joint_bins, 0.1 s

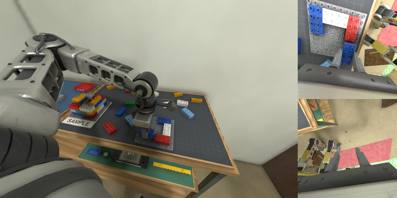R joints 140 73 -122 119 -70 98 23, 344 -321 184, 0 0 -100, 34 -94 0, 48. L joints 115 55 -117 134 -84 76 5, 313 190 66, 0 0 -100, -94 -33 0, 30. Torso joints 318. Base. Camera 113 48 406, 67 44 -59, 55 -84 0

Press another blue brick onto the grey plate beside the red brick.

128 128 128 128 128 128 128 112 125 126 127 127 124 126 130 0 128 128 128 128
